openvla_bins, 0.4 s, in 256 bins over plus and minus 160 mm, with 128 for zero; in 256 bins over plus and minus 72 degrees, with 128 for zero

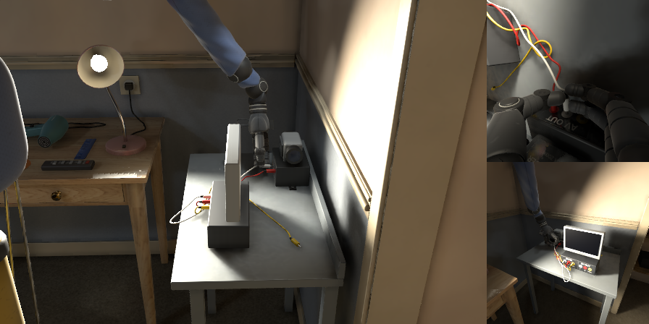R 61 15 1605, 6 100 1, 7 -1 100, 1, tips 0 -15 159, 15 5 160, -15 12 161. Base. Camera 787, 0 -89 -46

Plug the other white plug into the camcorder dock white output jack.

135 128 128 127 127 127 0 128 128 128 128 128 128 128 128 128 128 128 128
